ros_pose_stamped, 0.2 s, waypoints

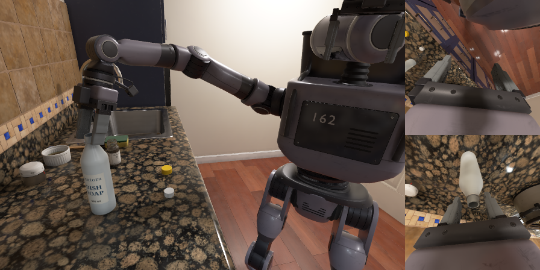R 583 -510 217, 35 2 -94, 0 100 2, 53. L 279 -17 418, 0 0 -100, 0 100 0, 94. Camera 825 -37 425, -78 -49 -39, -54 84 3
right_pose: {position: {x: 0.5832, y: -0.5104, z: 0.2175}, orientation: {x: 0.000, y: 0.984, z: 0.008, w: 0.177}}
right_gripper: {position: 0.0534}
left_pose: {position: {x: 0.2791, y: -0.0168, z: 0.4183}, orientation: {x: 0.001, y: -1.000, z: 0.001, w: 0.000}}
left_gripper: {position: 0.0940}

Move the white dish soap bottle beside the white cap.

right_gripper: {position: 0.0134}
